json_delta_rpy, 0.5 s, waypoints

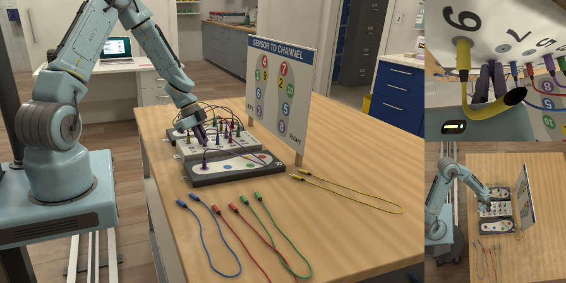R 481 127 57, 29 -44 -85, 82 57 0, 10. Base. Camera 204 -796 480, 29 87 -41, 95 -32 0

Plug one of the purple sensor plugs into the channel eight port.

{"arm": {"position": {"x": 0.3, "y": 0.6, "z": 4.6}, "rotation": {"roll": 0.0, "pitch": 0.0, "yaw": 0.1}, "grip": 0.32}, "base": {"forward": 0.0, "left": 0.3, "turn_left": 0.0}}
